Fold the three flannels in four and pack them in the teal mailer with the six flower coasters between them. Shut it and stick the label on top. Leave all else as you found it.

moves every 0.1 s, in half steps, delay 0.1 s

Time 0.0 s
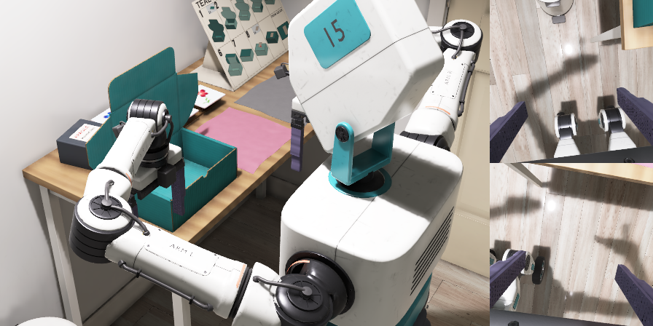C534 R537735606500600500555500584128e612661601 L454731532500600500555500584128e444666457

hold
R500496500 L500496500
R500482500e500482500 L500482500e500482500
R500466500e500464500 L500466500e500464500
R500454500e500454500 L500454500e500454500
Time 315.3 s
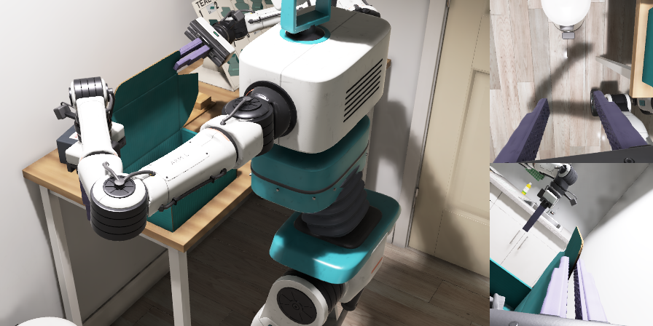C534 R455696648444500417433442546011e566680708 L426725542500600500545501589064e449667471

R507506496519500525500
R505508497517502522500
R505510497517502522500
R505510497517500522500
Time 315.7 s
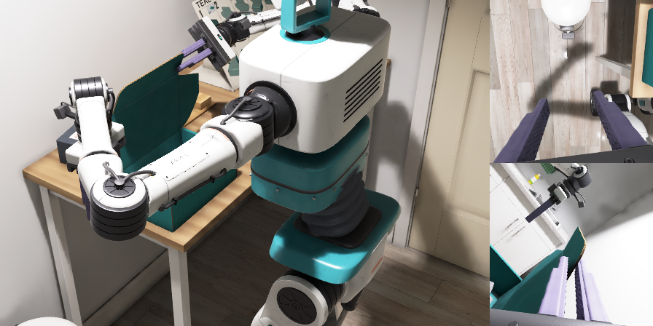C534 R456696647444500417443428539011e568681708 L426725542500600500545501589064e449667471

R504510499515500522500
R502512499516500520500
R502512499516500520500
R502512499514502520500
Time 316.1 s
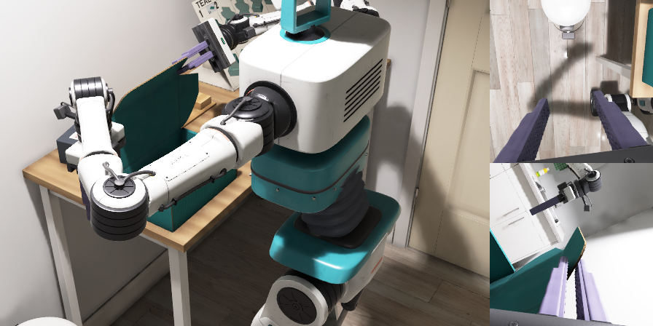C534 R458698646444500417458414529011e569683707 L426725542500600500545501589064e449667471

R502512500512502517500
R502510500511500515500
R500510500511500513500
R500510500510500510500
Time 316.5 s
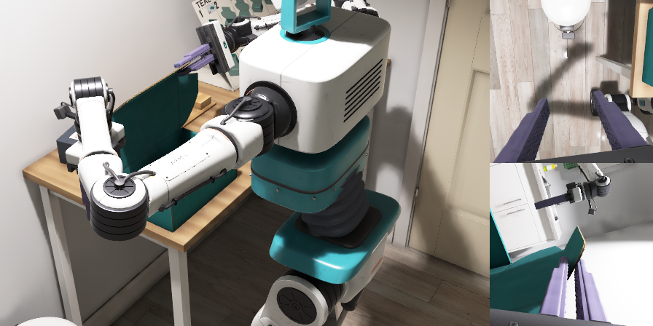C534 R458699646444499417469407522011e570685707 L426725542500600500545501589064e449667471

R500508500508500510500
hold
hold
R500508502505502505500
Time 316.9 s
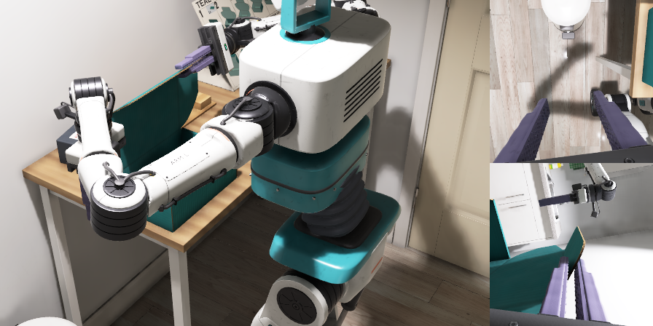C534 R459700645444500417475405518010e570685707 L426725542500600500545501589064e449667471

R500510502510502510500
R500512502513502515500
R500512502514502518500
R500512502516500520500
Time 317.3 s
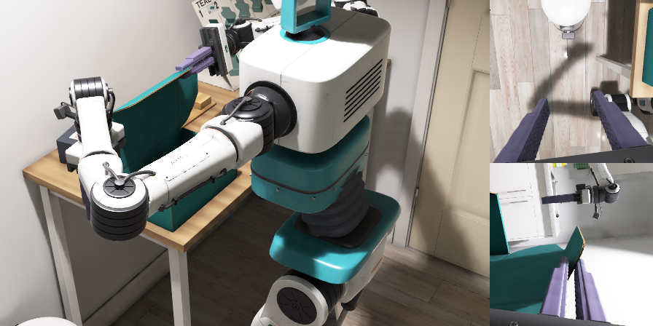C534 R459701645443500418484402511010e571687706 L426725542500600500545501589064e449667471

R500510502517500524500e500502500
R502510500518500527500
R502510500520500527500
R502510500519500525500
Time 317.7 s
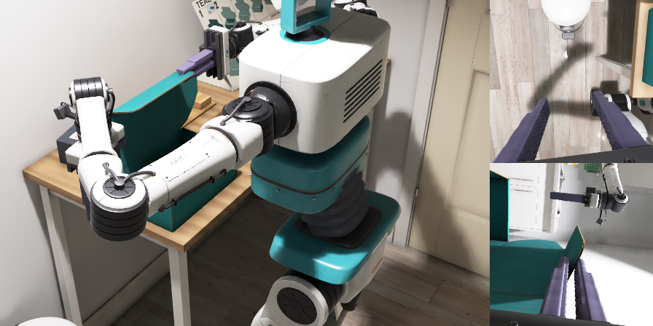C534 R459703645443500418502400499010e571688706 L426725542500600500545501589064e449668471

R502510500517500524500
R500510502517500524500
R500508502517500522500
R500508502515500522500
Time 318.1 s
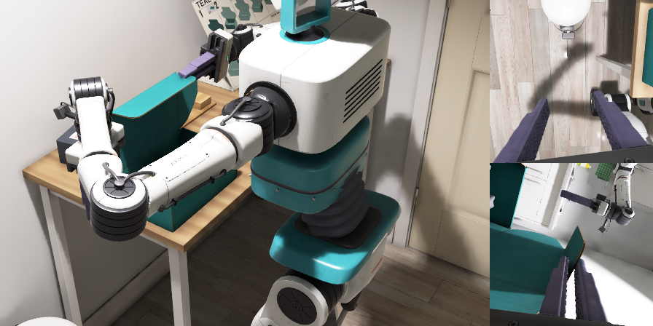C534 R459705645443500418520403486010e571690705 L426725542500600500545501589064e449668471

R500508502513500522500
R500508502514500520500
R500508502514500518500
R500508502512500517500
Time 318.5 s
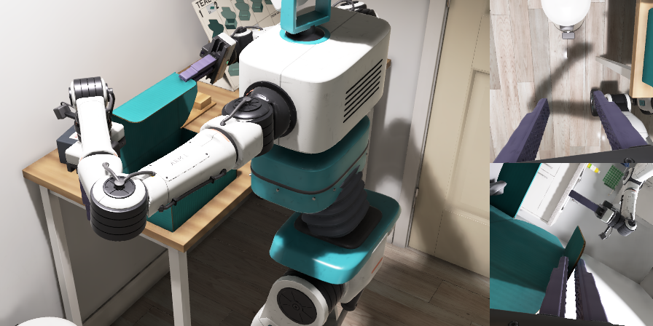C534 R459706645443500418533408477010e571692705 L426725542500600500545501589064e449668471

R500506502511500515500
R500504502509500512500
R500504502508500510500
R502502500504500507500
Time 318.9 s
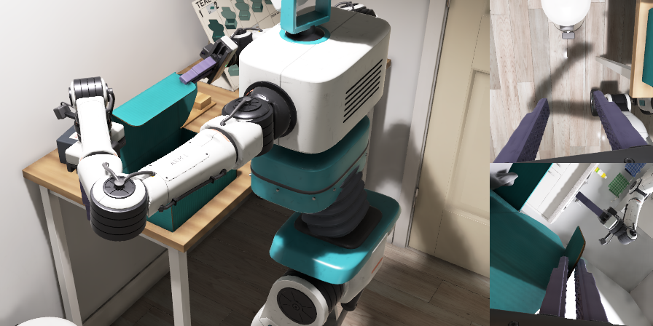C534 R459708645443500418542414471010e571693704 L426725542500600500545501589064e449668471

hold
hold
R500500502
R500500502500500500510
R500498502497500495500
